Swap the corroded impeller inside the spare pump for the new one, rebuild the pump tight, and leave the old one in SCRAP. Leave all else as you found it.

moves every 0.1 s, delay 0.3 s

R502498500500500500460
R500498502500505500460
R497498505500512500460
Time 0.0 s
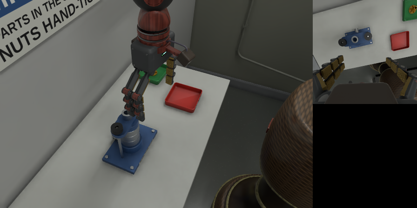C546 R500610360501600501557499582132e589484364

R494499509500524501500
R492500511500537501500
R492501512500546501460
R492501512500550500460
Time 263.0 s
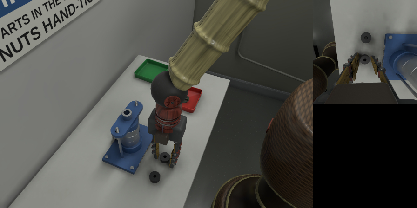C546 R508660349500600500406500535041e571506357

hold
hold
hold
hold
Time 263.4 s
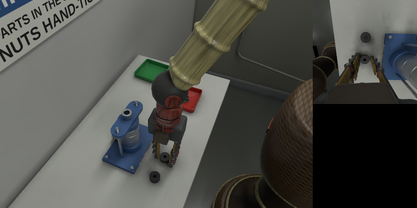C546 R508660349500600500406500535036e571506357

R502496500
R502491500
R501481500
R501470500500499500500
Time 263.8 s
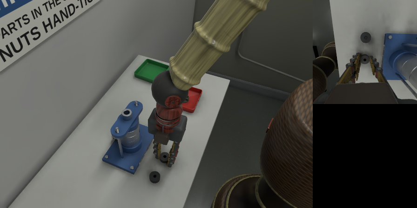C546 R508660349500600500406500535030e571506357

R502457500500495500500
R502446500500489500500
R500439502500479499500
R497436505500467499500
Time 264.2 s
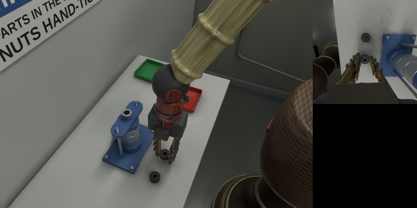C546 R508656349499600500406499535030e574502358

R490439512500458499500
R483445521501452500500
R475456530501449500500
R468468538501449500500
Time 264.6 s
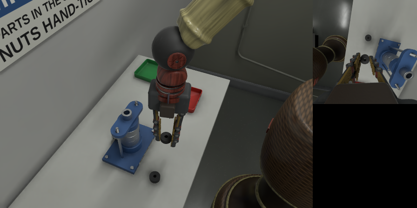C546 R508635350499600500401499514030e586491360

R466482540501450500500
R469493537501452500500
R477504528501458501500
R486513519501467501500
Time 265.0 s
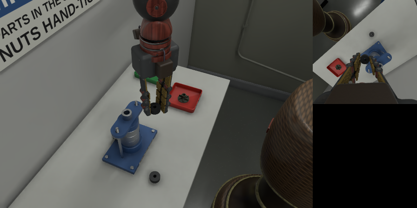C546 R498613361500600499418500442030e588488364

R494516510501479501500
R499513504500490501500
R501507501500497501500
hold
